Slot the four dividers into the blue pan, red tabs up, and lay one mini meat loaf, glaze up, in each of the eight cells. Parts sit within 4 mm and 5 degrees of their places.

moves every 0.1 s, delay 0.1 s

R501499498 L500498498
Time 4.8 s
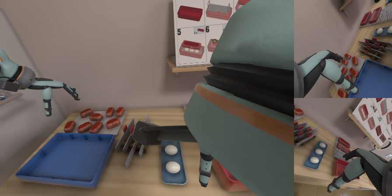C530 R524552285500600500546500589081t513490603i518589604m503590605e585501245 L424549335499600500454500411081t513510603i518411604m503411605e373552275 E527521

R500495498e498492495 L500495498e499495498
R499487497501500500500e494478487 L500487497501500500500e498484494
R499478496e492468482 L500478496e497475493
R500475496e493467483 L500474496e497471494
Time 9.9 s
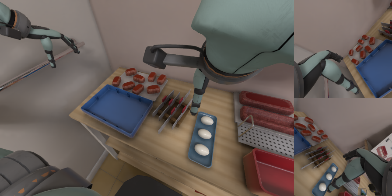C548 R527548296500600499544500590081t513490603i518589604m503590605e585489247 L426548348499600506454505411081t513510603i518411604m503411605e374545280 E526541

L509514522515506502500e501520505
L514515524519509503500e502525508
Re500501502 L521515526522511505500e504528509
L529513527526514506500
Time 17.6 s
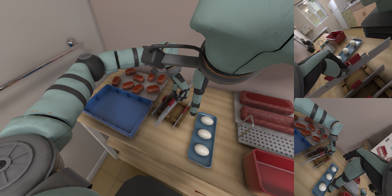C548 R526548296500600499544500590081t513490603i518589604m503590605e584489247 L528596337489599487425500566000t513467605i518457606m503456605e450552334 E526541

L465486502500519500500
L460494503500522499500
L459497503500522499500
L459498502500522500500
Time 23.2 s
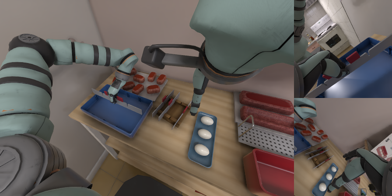C548 R526548296500600499544500590081t513490603i518589604m503590605e584489247 L455601345481598504542505591000t513467605i517457606m504455606e421532327 E526541

hold
hold
L500498499
L500498499500500499500
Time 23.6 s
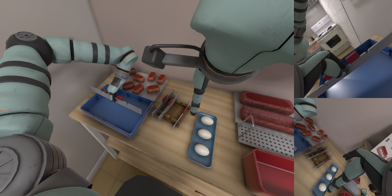C548 R526548296500600499544500590081t513490603i518589604m503590605e584489247 L455600344480598503542505591000t513467605i517457606m504455606e421532327 E526541

L501502498499500494500
L501506498498500489500
L500506498498500490500
L500504498499500495500
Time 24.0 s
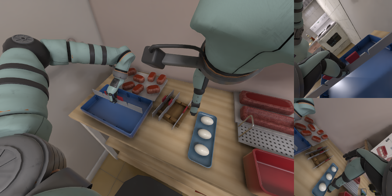C548 R526548296500600499544500590081t513490603i518589604m503590605e584489247 L456603344492600501543503590000t513467605i517457606m504455606e417534326 E526541

L501504498
L501504498
L499502499t503488496i500503498m500504498
L497501500
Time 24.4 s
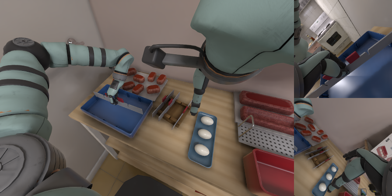C548 R526548296500600499544500590081t513490603i518589604m503590605e584489247 L456605344493600501543502590000t513467605i518457606m504455606e417535326 E526541

L498502500501500502500
L501502499502500503500
L501500498502500502500
hold
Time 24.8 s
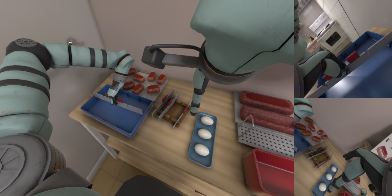C548 R526548296500600499544500590081t513490603i518589604m503590605e584489247 L455607345491600502542502591000t513467605i518457606m504455606e418535326 E526541

hold
L501498498501501502500
L501498498502502503500
L501501498
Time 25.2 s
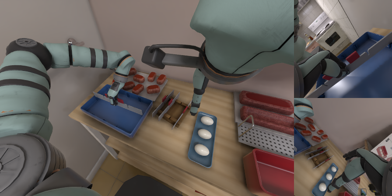C548 R526548296500600499544500590081t513490603i518589604m503590605e584489247 L455607344489599504543501590000t513467605i518457606m504455606e418535326 E526541

L501505498
L501507498
L501508498
L501509499
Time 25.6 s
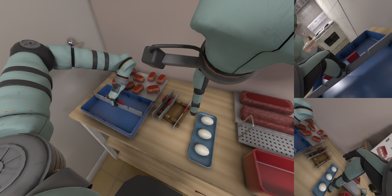C548 R526548296500600499544500590081t513490603i518589604m503590605e584489247 L455610344488599504544501590000t514467605i518457606m504455606e419537327 E526541

L501509499
L500507499
L500505499
L501502499
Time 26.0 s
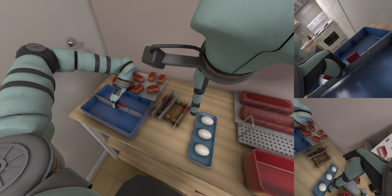C548 R526548296500600499544500590081t513490603i518589604m503590605e584489247 L455614344488599504544501590000t514467605i518456606m504455606e420539328 E526541

hold
hold
L500500499t502491497i500503499m500504498
Lt501497499i500501500m500501499
Lt500501500i500499500m500499500
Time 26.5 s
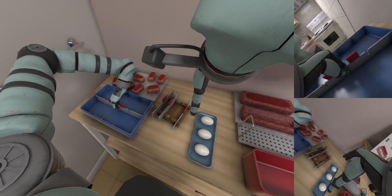C548 R526548296500600499544500590081t513490603i518589604m503590605e584489247 L455615344488599505544501590000t514467605i518456606m504455606e420540328 E526541

Lt500501500i500499500m500499500
L501499498t500502500i500498501m500498500
L501498498t500502500i500496501m500497500
L501489499t500505500i500494500m500495500
L501477499t500508499i499489500m500493499
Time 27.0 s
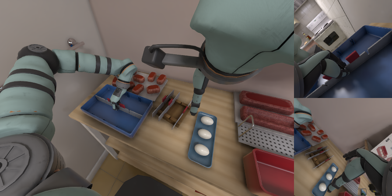C548 R526548296500600499544500590081t513490603i518589604m503590605e584489247 L456615344488599505544501590003t513469605i518454607m504452606e420540328 E526541

L504466498500498501500t500505499i500493499m500495499
L511461496500495501500i500496499
L530467494500487501500t499500500i500500499
L547476492500479501500
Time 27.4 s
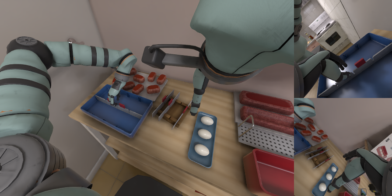C548 R526548296500600499544500590081t513490603i518589604m503590605e584489247 L460601344487599504538501592016t513475604i518446606m504446605e421533327 E526541

L556487491500475501500
L560496490501473501500
L560499489501472500500
L559499489500472500500
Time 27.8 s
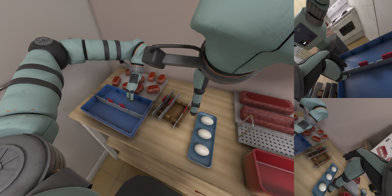C548 R526548296500600499544500590081t513490603i518589604m503590605e584489247 L484596340484599500501500600016t512475604i518446605m504446605e432540332 E526541

L559499489500472500500
L560500489500472500500
L560500489500471500500
L560500489500472500500
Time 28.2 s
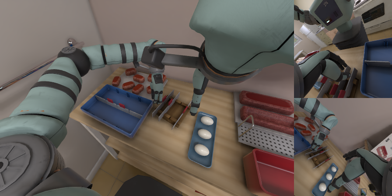C548 R526548296500600499544500590081t513490603i518589604m503590605e584489247 L510596335484599493460500592016t512475604i518446605m504446605e445548334 E526541

L557501490500474500500
L552503491500475500500
L541507493501480500500
L529511494501486499500
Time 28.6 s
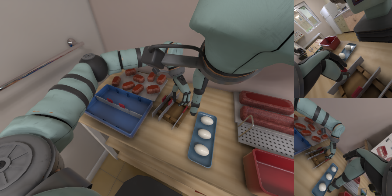C548 R526548296500600499544500590081t513490603i518589604m503590605e584489247 L531597332486598488432499573016t512475604i518446605m504446605e454553334 E526541

L516510496500492499500
L506507498
L501503499501499499500
hold
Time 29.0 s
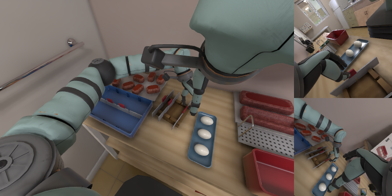C548 R526548296500600499544500590081t513490603i518589604m503590605e584489247 L539601330488598486423500564016t512475604i518446605m504446605e459556333 E526541

hold
L499506499t500497500i500503500m500503500
L499513499t500495500i500505500m500505500
L499513499i500505500
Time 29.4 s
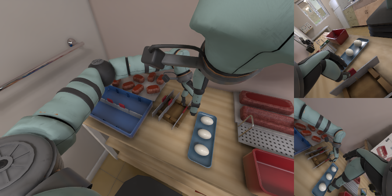C548 R526548296500600499544500590081t513490603i518589604m503590605e584489247 L539604330489598487423500563013t513474604i518448605m504447605e458558333 E526541

L499508499t500495500i500505500m500505500
L500503499t500496500i500505500m500505500
Lt500499500i500506500m500505500
Lt500501500i500503500m500505500
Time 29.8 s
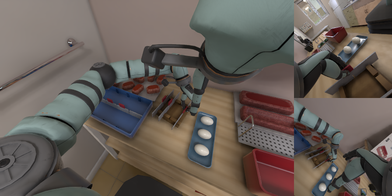C548 R526548296500600499544500590081t513490603i518589604m503590605e584489247 L539608330489598487423500563004t513470605i518453606m504453605e458559333 E526541

Lt500495498i500503498m500501499
Lt501490497i500504498
Lt501488497m500500499
Lt501490497i499505498m500502499
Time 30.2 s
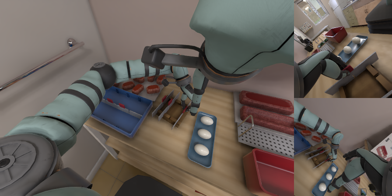C548 R526548296500600499544500590081t513490603i518589604m503590605e584489247 L539608330489598487423500563003t513470604i518454605m504454605e458560333 E526541

L500496498
L500490498t500492497
L500482499
L500473499
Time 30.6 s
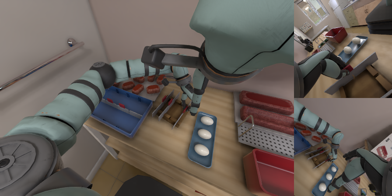C548 R526548296500600499544500590081t513490603i518589604m503590605e584489247 L539606330489598487423500563002t513468604i517454606m504454605e458559333 E526541

L498465499
L488459499500499500500
L476460500500498500500
L461473502501497499500
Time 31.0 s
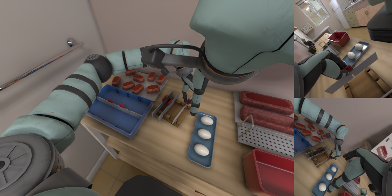C548 R526548296500600499544500590081t513490603i518589604m503590605e584489247 L535590331489599487422500562002t512468604i517454605m504454605e452549334 E526541

L449488503501496499500
L444496503500496500500
L443498503500496500500
L443499503501496500500e448490484
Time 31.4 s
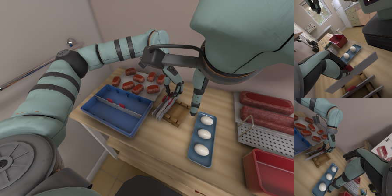C548 R526548296500600499544500590081t513490603i518589604m503590605e584489247 L517585332491599488419500558002t512468604i517454605m504454605e434547333 E526541

L444499503501496500500
L444499502501496500500
L445500502501496500500
L449505503501496500500
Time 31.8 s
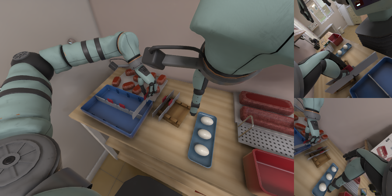C548 R526548296500600499544500590081t513490603i518589604m503590605e584490247 L493585334493599489415500553002t512468604i517454605m504454605e411543324 E526541

L455511503501497500500
L470517501500498500500
L486520500
L496515499
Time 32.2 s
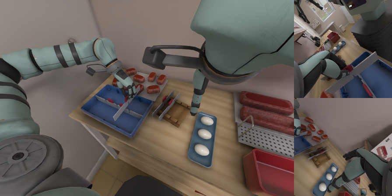C548 R527548296500600499544500590081t513490603i518589604m503590605e585490247 L474590336495599490413501549002t512468604i517454605m504454605e398540314 E526541

L500507499
L500501499
hold
L500498498
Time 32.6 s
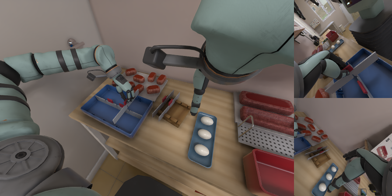C548 R527548296500600499544500590081t513490603i518589604m503590605e584490247 L473595336495599490413500549002t512468604i517454605m504454605e397541313 E526541

hold
hold
L501500499499499496500
L501502499498499493500t501492498m500504498
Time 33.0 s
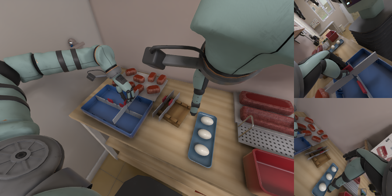C548 R527548296500600499544500590081t513490603i518589604m503590605e585490247 L473595336495599490413501548002t512468604i517454605m504454605e397541313 E526541

L500503499498499495500
L500503499499499497500
L501503499
L501504499499500500500
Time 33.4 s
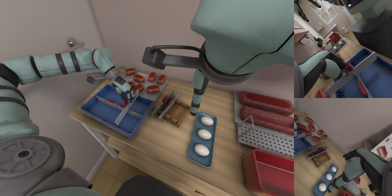C548 R527548296500600499544500590081t513490603i518589604m503590605e585490247 L473597336502599487412508547002t512469605i517454605m503454605e396542312 E526541

L500503497
L499501496499500501500
L500501498497500502500
L501502500495500503500
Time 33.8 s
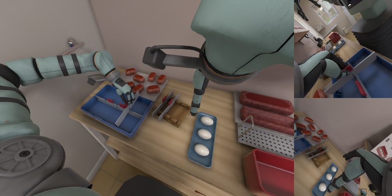C548 R527548296500600499544500590081t513490603i518589604m503590605e585490247 L473599336502599486412509547002t512469605i517454605m503454605e396543312 E526541

hold
L502499499
L501498499
hold
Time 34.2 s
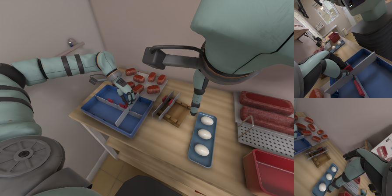C548 R527548296500600499544500590081t513490603i518589604m503590605e584490247 L473600336499598481412509547002t512469605i517454605m503454605e398545314 E526541

hold
hold
L501497499499502502500
L501496499499503504500
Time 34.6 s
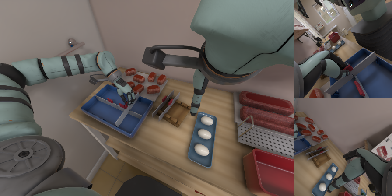C548 R527548296500600499544500590081t513490603i518589604m503590605e585490247 L473600336499598481412508547002t512469605i517454605m503454605e399545315 E526541

L501497499499502503500
L501498498500501501500
L500498498
hold
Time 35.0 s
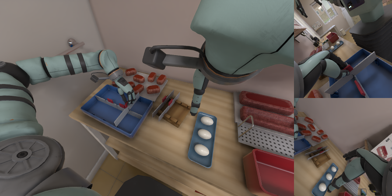C548 R527548296500600499544500590081t513490603i518589604m503590605e584490247 L473599336495598480413506549002t512469605i517454605m503454605e399545316 E526541

hold
L501503499
L501507499500501500500
L501508499
